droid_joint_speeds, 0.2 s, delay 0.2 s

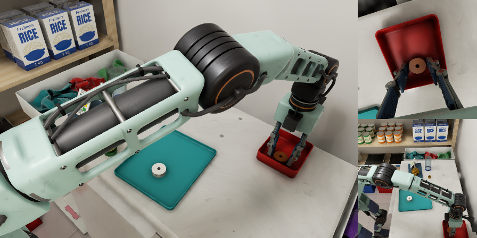R joints 19 70 12 45 -13 66 -10, 691 -175 32, 0 -1 -100, 1 -100 1, 47. Torso joints 411. Base. Camera 97 -269 605, 58 48 -66, 65 -76 3

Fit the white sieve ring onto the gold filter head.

[0.02, -0.64, 0.04, 1.01, -0.01, -0.37, 0.00, 0.61, 0.000, 0.000, 0.000, 0.00]
